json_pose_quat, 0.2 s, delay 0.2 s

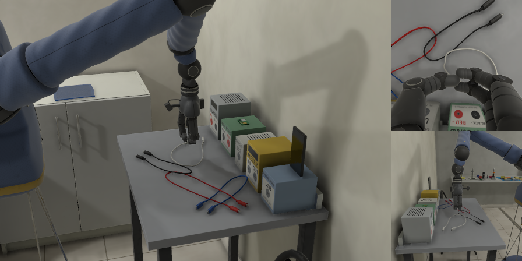R 658 -60 74, 0 0 -100, 7 100 0, 0, tips 0 -6 154, 15 8 156, -15 6 157. Camera 181 -1455 778, 31 86 -41, 94 -34 0
{"arm": {"position": [0.658, -0.060, 0.074], "rotation": [0.001, -0.037, -0.999, 0.001], "gripper": 0.000, "thumb": [0.000, -0.006, 0.154], "index": [0.015, 0.008, 0.156], "middle": [-0.015, 0.006, 0.157]}}

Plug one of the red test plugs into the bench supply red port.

{"arm": {"position": [0.671, 0.004, 0.067], "rotation": [0.003, 0.078, -0.997, 0.001], "gripper": 0.028, "thumb": [0.000, -0.026, 0.159], "index": [0.015, 0.024, 0.160], "middle": [-0.015, 0.025, 0.161]}}
